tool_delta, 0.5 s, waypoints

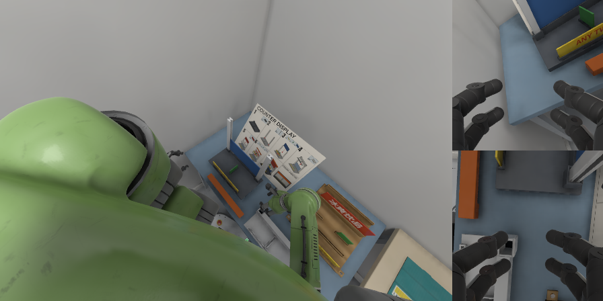R 197 732 132, -18 97 18, 71 0 70, 42, tips 18 -29 147, 18 29 146, -18 29 146, -18 -29 147. L -232 713 335, 62 52 59, 35 48 -80, 57, tips 19 36 146, 18 -36 146, -18 -36 147, -18 36 146. Base. Camera 838, 0 87 49, 100 0 0

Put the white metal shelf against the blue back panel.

R493491495499501500501t500500500i500500500m500500500r500500500 L504506489501501501501t500500500i500500500m500500500r500500500 B424481443
